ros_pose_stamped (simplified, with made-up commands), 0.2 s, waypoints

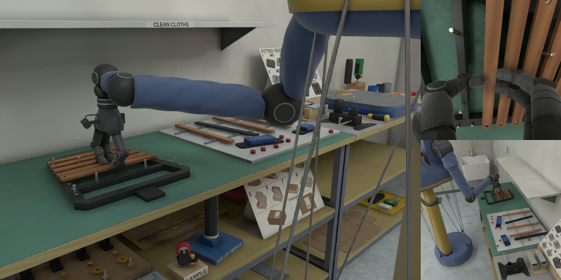R 715 -196 794, 1 0 -100, 88 -48 1, 18, tips 0 -23 159, 15 18 160, -15 18 160. Base. Camera 82 763 1199, 30 -91 -28, -95 -32 0
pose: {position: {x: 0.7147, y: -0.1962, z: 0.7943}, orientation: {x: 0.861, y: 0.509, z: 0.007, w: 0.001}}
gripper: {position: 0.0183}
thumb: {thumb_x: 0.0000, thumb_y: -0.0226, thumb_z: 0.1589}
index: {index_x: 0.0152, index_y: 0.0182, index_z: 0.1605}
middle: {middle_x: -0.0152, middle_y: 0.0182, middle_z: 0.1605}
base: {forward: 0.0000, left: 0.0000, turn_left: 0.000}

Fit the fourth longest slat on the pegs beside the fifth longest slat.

pose: {position: {x: 0.7145, y: -0.1959, z: 0.7918}, orientation: {x: 0.861, y: 0.509, z: 0.007, w: 0.002}}
gripper: {position: 0.0036}
thumb: {thumb_x: 0.0000, thumb_y: -0.0178, thumb_z: 0.1566}
index: {index_x: 0.0152, index_y: 0.0144, index_z: 0.1589}
middle: {middle_x: -0.0152, middle_y: 0.0144, middle_z: 0.1589}
